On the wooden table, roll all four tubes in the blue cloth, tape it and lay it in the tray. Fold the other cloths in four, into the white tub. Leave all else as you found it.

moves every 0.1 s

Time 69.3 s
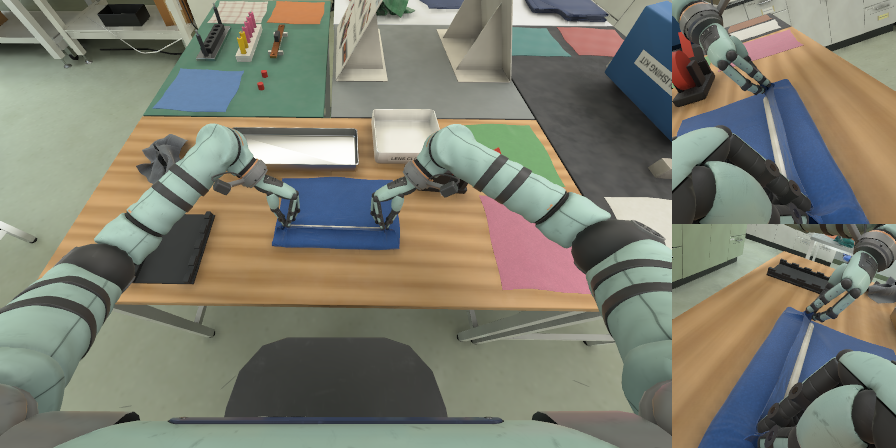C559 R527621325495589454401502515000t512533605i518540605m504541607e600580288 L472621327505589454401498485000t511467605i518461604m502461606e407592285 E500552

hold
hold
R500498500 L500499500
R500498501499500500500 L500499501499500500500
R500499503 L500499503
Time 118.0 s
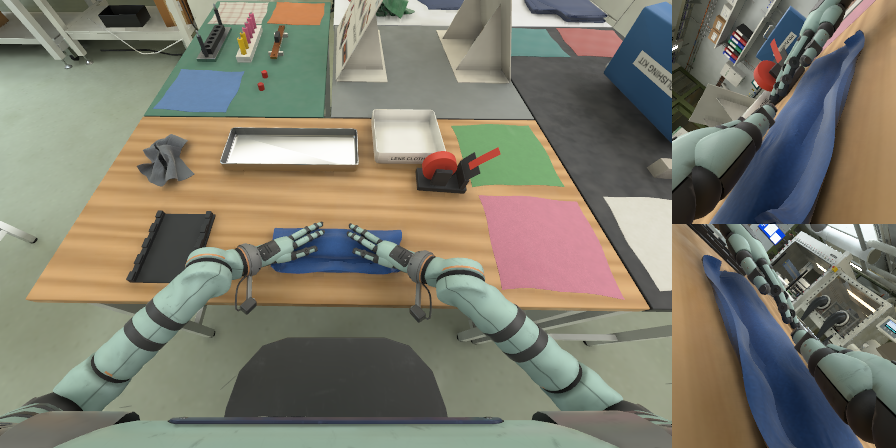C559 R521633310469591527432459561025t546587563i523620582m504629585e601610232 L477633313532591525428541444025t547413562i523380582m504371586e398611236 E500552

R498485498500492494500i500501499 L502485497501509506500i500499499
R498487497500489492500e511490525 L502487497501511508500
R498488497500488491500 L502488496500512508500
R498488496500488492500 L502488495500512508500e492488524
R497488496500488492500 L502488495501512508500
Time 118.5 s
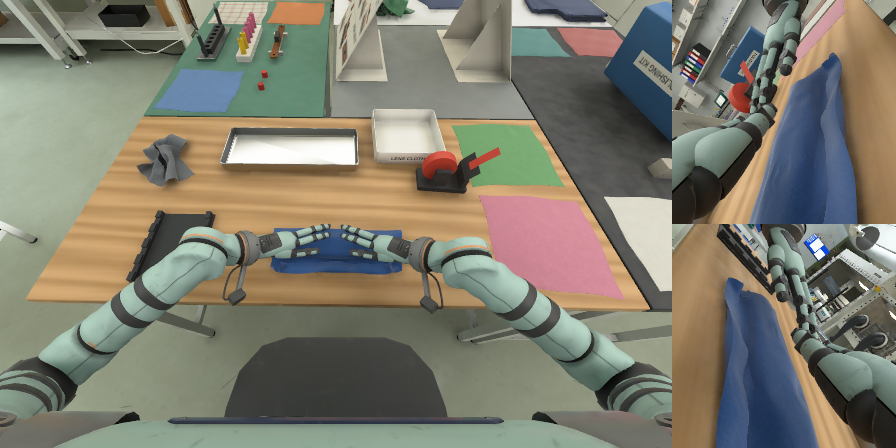C559 R520627308478595522416470546025t546587563i523621581m504629586e607605245 L478627311524595521413530461025t547413562i523379581m504371586e392605248 E500552

R497488496500488492500 L502488495501512509500
R497489496500488492500 L503488495500512509500
R498488497500488491500 L503488496500512508500
R497489496500488491500m501501499 L503488495500512508500
R496490496500489492500m502501499 L504488495500511507500m502497497
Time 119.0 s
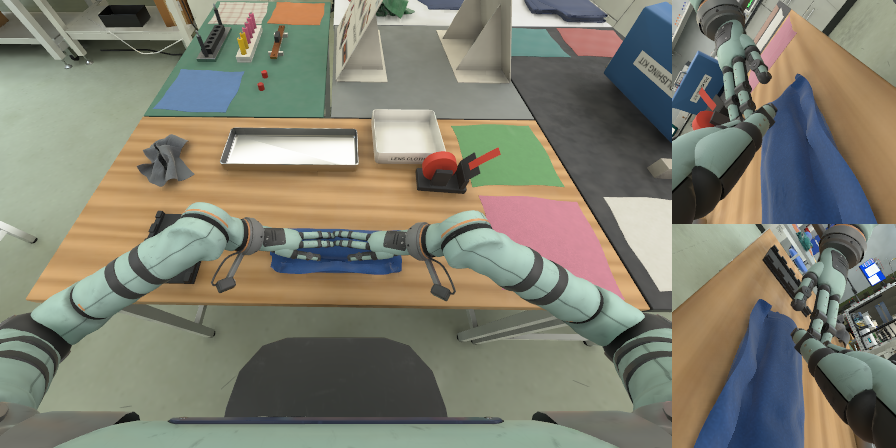C559 R519621307489597520405484525025t546587563i522620581m501629586e610596261 L479622308511598518403514482021t547413562i522381583m503376591e389596262 E500552

R496491496499490492500m503501498 L504489495500510506500m502494493
R496493496499491493500m504500500 L504490496500509506500m500493492
R497494497499493494500m505501499 L504491497500507504500i501496496
R498496497500495496500m505501499 L503493498500504502500i500495495m498495494
R498498497500496497500i503500500m506500499 L502495499500502501500i499495494m497495494
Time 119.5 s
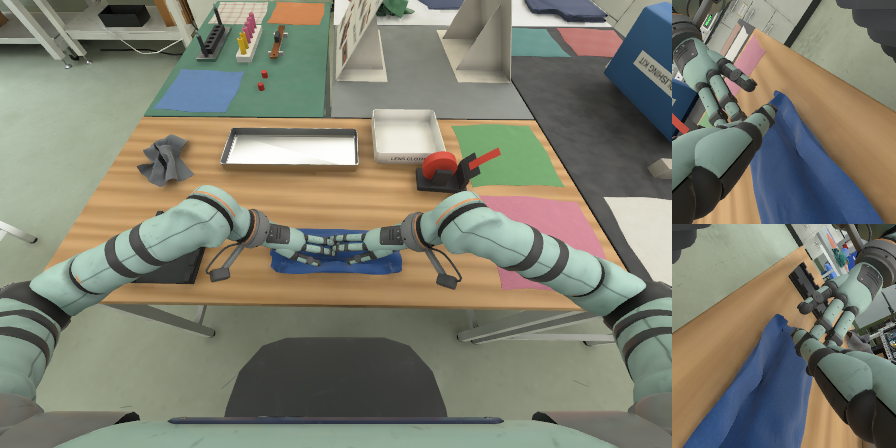C559 R519617305496598518401493512025t546587563i521620582m501629586e609590269 L479618307504598517400504497023t547413562i524383585m506373587e390591271 E500552

Rm506499500 L502496499
Ri503501499m506501498 Lm496495494
Rm506501498 Li498494493m496496494
Rm506501498 Li498493492m496495494
Ri503501499 Li498499499m498501500
Ri503501498m507501498 Lt509506504i497504504m498502502
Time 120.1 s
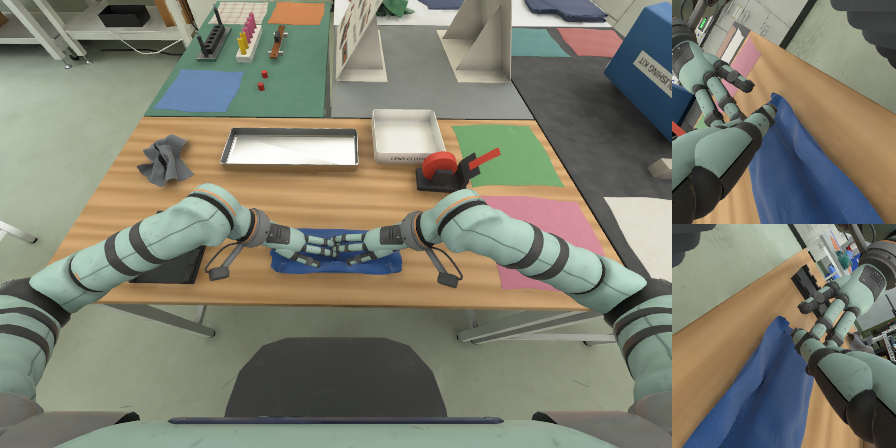C559 R519617305496598518401494511024t546587563i522621581m503626587e609590270 L479618306503598518400503499023t547413562i524381583m505373588e390590271 E500552

Ri503500499m507502498 Lt519527517i496511511m498511509
Ri502498502m506503497 Lt512553533i495521517m498520512
Ri502498502m506503497 Lt484573538i494522516m498527513
Ri502502497m506502498 Lt452575527i496516510m497526510
Ri499500499 Lt456551512i498512506m497519506
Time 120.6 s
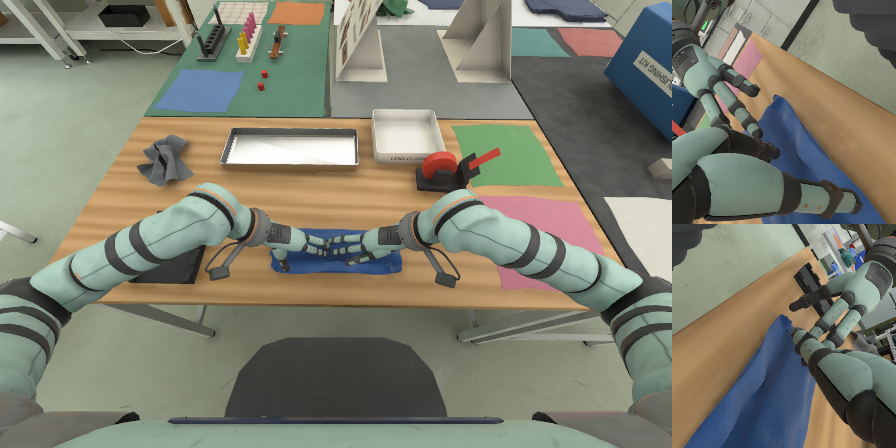C559 R518617305498598517401496511023t546587563i524618585m504629585e609590271 L480617306504598518400504499075t535492606i518406602m506403604e390590272 E500552

Ri499503496 Lt469528500m497515503
Lt487512497m497509501
Ri499503496m497500500 Lm498506501
Rt509493504i499499501m495498503 Lt497503499m500499500
Rt519472517i497489509m495489510 Lt498501500m500496500
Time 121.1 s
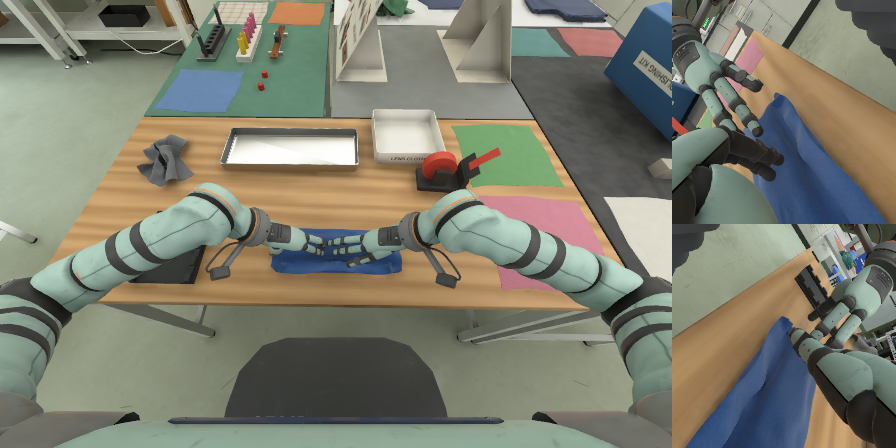C559 R518617305497598518401495510025t550584565i522616587m505628586e609590271 L480617307504598517400504497081t514511603i518410604m503414605e390590271 E500552

Rt512447532i496480515m498475517
Rt485427538i497479514m499471516 Lm500498500
Rt452425526i498483509m500473510
Rt457449512m500482504
Rt469471500m500491502
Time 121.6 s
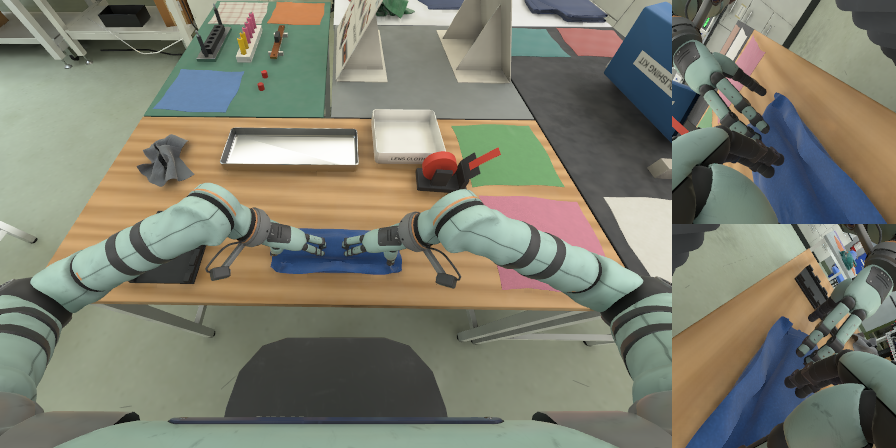C559 R518617305497598518401495510081t523497605i518590604m504592605e609590271 L480617307504598517400504497081t513511603i518410604m503411605e390590271 E500552

Rt487488498
Rt492495498
Rt496498499
hold
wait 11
R499499499t500506502i500495502m500498500 L501499499t500499501i500502501m500501500
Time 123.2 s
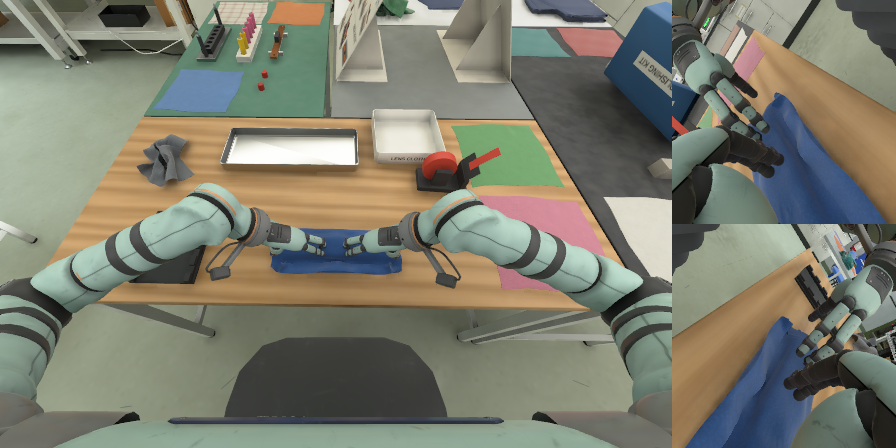C559 R518617305497598518401495510081t512489603i518589604m504590605e609590271 L480617307504598517400504497081t513511603i518410604m503411605e390590271 E500552

R499500498t500513502i500490502m500492500 L501500498t500493501i500507501m500507500
R499502498t500516501i500486501m500488500 L501502497t500488501i500512501m500512500
R498503497i500489500m500489500 L502503496t500488501i500512500m500512500
R497504497t500509499i500492499m500488500 L503504496i500511500m500512500
R497504496t500504500i500492500m500488500 L503504496t500494499i500510500m500511500
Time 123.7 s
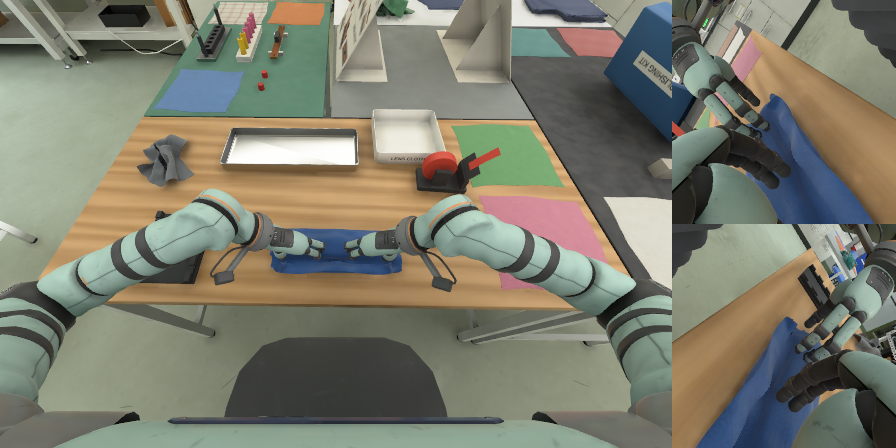C559 R517620304497598518401495510054t513507604i518573605m504575605e608591270 L481620305504598517400504497058t513497606i518426605m503426605e391592271 E500552

R497504496t500505500i500496500m500495500 L503504496t500496498i500506500m500505500
R497505497i500496500m500495500 L503505496t500493499i500504500m500505500
R497506497t500508500i500497500m500499500 L503505496t500495500i500505500
R498506497t500501500i500499500m500498500 L502506496t500499500i500501500
R498505498t501507499i500495499m500497499 L502506497t500497500i500502500e504508495
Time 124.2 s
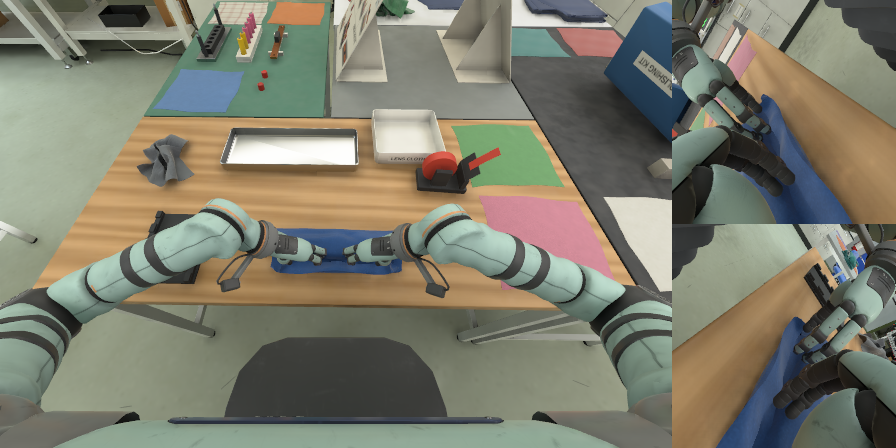C559 R516623303497598518401495510042t513513605i518567606m504569606e607594269 L482623304504598517400504497046t513491605i518433605m503432605e392595269 E500552

R499506498t500498500i500500499m500499500 L501506498t500498500i500499500
R500506498i500501500 L500505498
R500505499 L500505498
R500504499 L500504499
R500503499e498505496 L500503499
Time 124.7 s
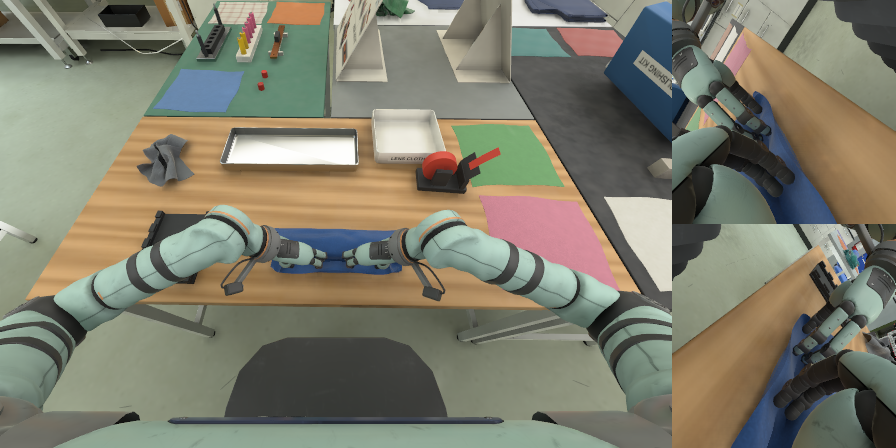C559 R515627303497598518401495510044t513512605i518568605m504568605e606596267 L482627303504598517400504497044t513489605i518433605m503432605e393597267 E500552

Rt500499500
R500500500 L500500499
hold
R500499499
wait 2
R500499498
L500499498
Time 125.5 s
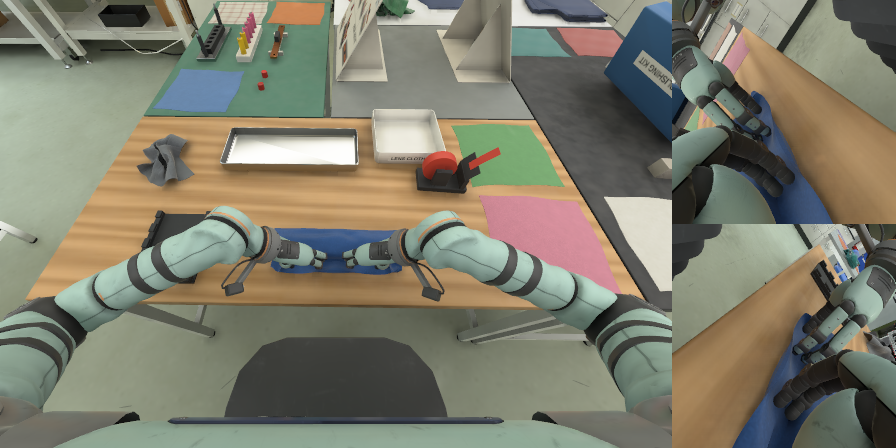C559 R515627303497598518401495510044t512511604i518568605m504568605e606597266 L482627303504598517400504497044t513489604i518433605m503432605e393597266 E500552

R500499496499500500500 L500499496499500500500
R500499494498500500500t501499500 L500500494498500500500
R500499493498500500500 L500499493498500500500
R500499493498500500500 L500499492498500500500
R499499492498500500500 L500500492498500500500
